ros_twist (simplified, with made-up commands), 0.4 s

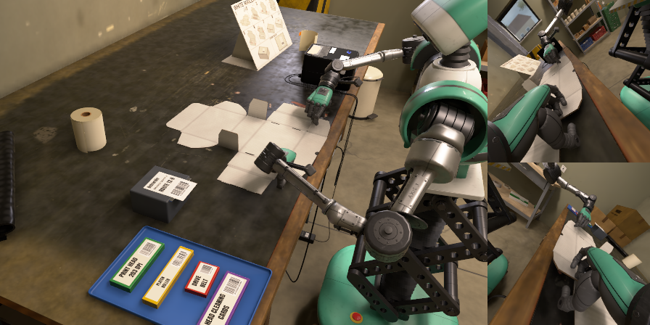R 395 -148 7, 2 27 -96, 9 96 27, 24, tips 16 20 106, 17 74 107, 6 43 74, -10 40 66, -21 39 60. L 409 195 4, 0 -25 -97, 1 97 -25, 25, tips 17 -19 106, 17 -74 107, 6 -44 74, -10 -40 67, -21 -39 60. Base. Camera 205 1149 748, 27 -76 -59, -93 -37 5

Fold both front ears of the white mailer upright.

right_twist: {linear: {x: 0.003, y: 0.059, z: -0.003}, angular: {x: -0.05, y: 0.00, z: 0.00}}
right_gripper: {position: 0.024}
right_thumb: {thumb_x: 0.000, thumb_y: 0.000, thumb_z: 0.000}
right_index: {index_x: 0.000, index_y: 0.000, index_z: 0.000}
right_middle: {middle_x: 0.000, middle_y: 0.000, middle_z: 0.000}
right_ring: {ring_x: 0.000, ring_y: 0.000, ring_z: 0.000}
right_little: {little_x: 0.000, little_y: 0.000, little_z: 0.000}
left_twist: {linear: {x: -0.004, y: -0.057, z: -0.004}, angular: {x: 0.05, y: 0.01, z: 0.00}}
left_gripper: {position: 0.024}
left_thumb: {thumb_x: 0.000, thumb_y: 0.000, thumb_z: 0.000}
left_index: {index_x: 0.000, index_y: 0.000, index_z: 0.000}
left_middle: {middle_x: 0.000, middle_y: 0.000, middle_z: 0.000}
left_ring: {ring_x: 0.000, ring_y: 0.000, ring_z: 0.000}
left_little: {little_x: 0.000, little_y: 0.000, little_z: 0.000}
cmd_vel: {linear: {x: 0.000, y: 0.000}, angular: {z: 0.000}}
